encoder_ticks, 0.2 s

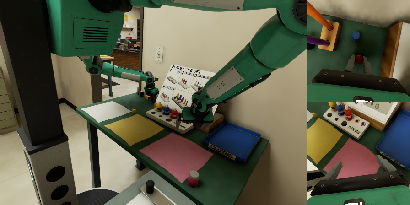R joints 49 83 -107 122 -161 16 -144, 357 -355 146, 40 38 -83, 71 -71 1, 110. L joints 31 16 -47 64 21 -63 36, 673 169 22, 34 1 -94, 1 -100 0, 24. Torso joints 908. Base. Camera -231 -664 507, 68 63 -38, 69 -72 6
2604,2998,831,3434,211,2230,410,110,2406,2230,1518,2781,2291,1335,2455,24,908,0,0,2048

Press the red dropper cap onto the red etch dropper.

2604,2998,832,3434,211,2230,411,110,2406,2231,1518,2782,2291,1334,2456,0,908,0,0,2048
